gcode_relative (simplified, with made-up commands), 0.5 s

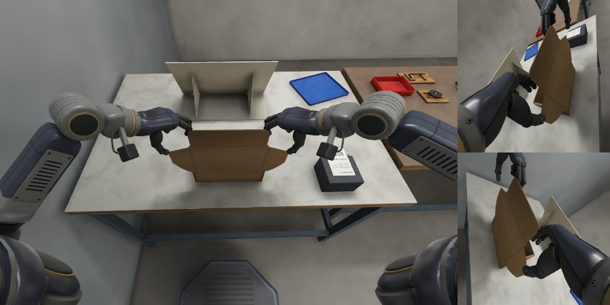R 442 -139 1027, 11 13 -98, 64 75 17, 60, tips 14 9 125, 23 85 125, 6 85 125, -10 40 66, -21 39 60. L 441 141 1028, 12 -14 -98, -64 75 -18, 61, tips 16 -9 124, 24 -84 125, 6 -84 125, -10 -40 66, -21 -39 59. Base. Head 0 55. Camera 105 0 1461, 57 0 -82, 0 -100 0

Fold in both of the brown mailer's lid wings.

T1 G91 G1 X-2.5 Y0.8 Z-19.0
T2 G91 G1 X-2.2 Y-0.4 Z-18.1
